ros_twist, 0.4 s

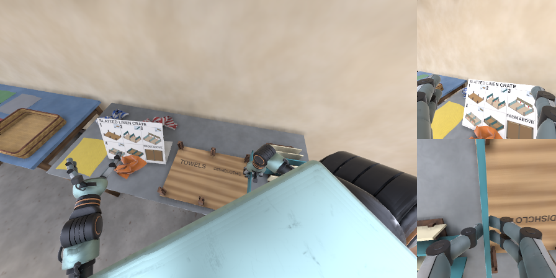R 269 -361 157, 0 0 -100, 63 78 0, 1, tips 0 -10 144, 12 8 146, -12 8 146. L 509 250 434, 99 -11 -5, -11 -98 -17, 126, tips 0 75 145, 12 -74 147, -12 -74 147. Base. Head -25 55. Camera 116 -31 903, 52 -24 -82, -42 -91 0

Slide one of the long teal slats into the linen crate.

right_twist: {linear: {x: -0.003, y: 0.010, z: -0.003}, angular: {x: 0.00, y: 0.00, z: 0.04}}
right_gripper: {position: 0.000}
right_thumb: {thumb_x: 0.000, thumb_y: 0.000, thumb_z: 0.000}
right_index: {index_x: 0.000, index_y: 0.000, index_z: 0.000}
right_middle: {middle_x: 0.000, middle_y: 0.000, middle_z: 0.000}
left_twist: {linear: {x: 0.000, y: 0.000, z: 0.000}, angular: {x: 0.00, y: 0.00, z: 0.00}}
left_gripper: {position: 0.126}
left_thumb: {thumb_x: 0.000, thumb_y: 0.000, thumb_z: 0.000}
left_index: {index_x: 0.000, index_y: 0.000, index_z: 0.000}
left_middle: {middle_x: 0.000, middle_y: 0.000, middle_z: 0.000}
cmd_vel: {linear: {x: 0.000, y: 0.000}, angular: {z: 0.000}}
head: {pan: 0.00, tilt: 0.00}
